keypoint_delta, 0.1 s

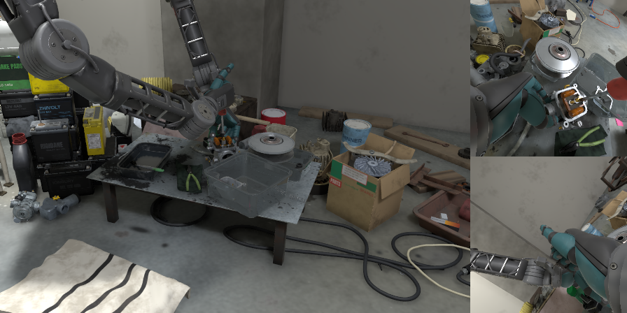R -59 397 1204, -36 0 93, 93 -5 36, 0, tips 68 94 80, 23 43 66, 5 44 66, -11 39 62. L -31 580 1189, -25 66 -71, -88 -46 -12, 18, tips 16 -22 124, 16 -65 124, 6 -45 62, -10 -43 56. Base. Camera 639, 1 46 89, 100 -2 0

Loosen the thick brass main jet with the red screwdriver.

R501514497484491492483492494t497502500i500501496m500502495r500502495 L500500500514507503487493499t500482496i501511497m500501500r500501500
